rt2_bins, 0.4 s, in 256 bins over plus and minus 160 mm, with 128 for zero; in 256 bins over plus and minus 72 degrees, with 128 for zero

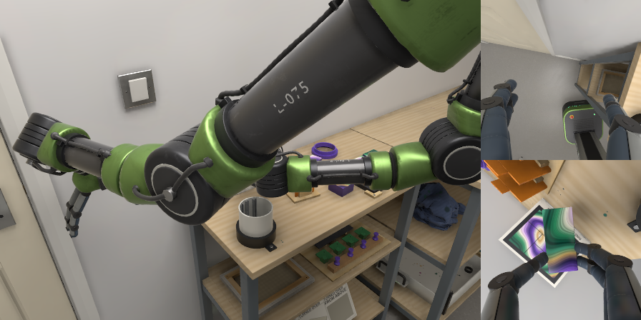R 576 -147 130, 64 -38 -67, -19 77 -61, 37, tips 0 -26 144, 12 28 146, -12 28 146. L 703 227 149, 16 -4 -99, -19 -98 1, 126, tips 0 75 145, 12 -74 147, -12 -74 147. Base. Camera 61 506 633, 57 -66 -50, -77 -64 -3

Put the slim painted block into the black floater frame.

0 88 111 123 171 99 94 210 128 128 128 128 128 128 128 128 128 128 128 128 128 128 128 0 128 128 128 128 128 128 128 128 128 128 128 128
